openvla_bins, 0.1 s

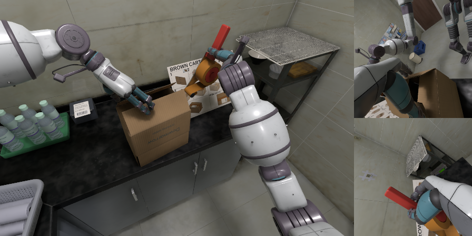R 152 -267 689, -52 -60 61, 78 -5 62, 16, tips 22 40 153, 32 75 155, 6 77 154. L -166 -52 629, 16 47 87, -89 -32 34, 119, tips 22 14 151, 30 -130 153, 6 -131 154. Base. Head 6 46. Camera 703, 0 -70 -72

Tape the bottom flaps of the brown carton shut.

128 128 128 128 128 128 2 128 128 128 128 128 128 128 128 128 128 128 128 128 128 128 255 128 128 128 128 128 128 128 129 128 128 128 128 128 128
